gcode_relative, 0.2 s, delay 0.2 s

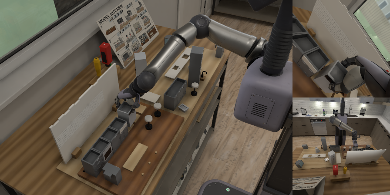R 539 124 142, -1 -1 -100, 100 4 -1, 49, tips 13 9 105, 20 71 106, 6 71 105, -9 36 46. Base. Camera 42 790 993, 37 -62 -69, -88 -48 -4

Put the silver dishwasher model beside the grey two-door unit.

G91 G1 X-0.5 Y-0.1 Z0.4 A0.0 B0.0 C0.0 S34.5
